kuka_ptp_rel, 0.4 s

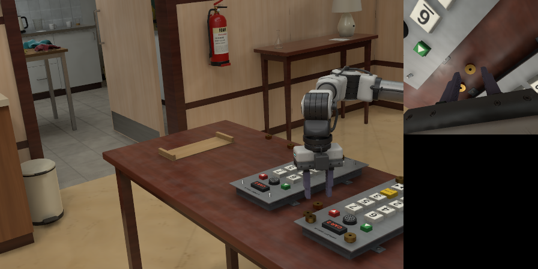R joints 52 96 -85 104 -83 94 -21, 735 -1 45, 0 0 -100, -96 29 0, 42. Torso joints 570. Base. Camera 1336 1007 585, -28 -91 -30, -95 32 -8

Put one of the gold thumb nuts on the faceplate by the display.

PTP_REL {A1 0.08, A2 -1.77, A3 -2.48, A4 0.49, A5 -2.31, A6 -2.00, A7 0.09}
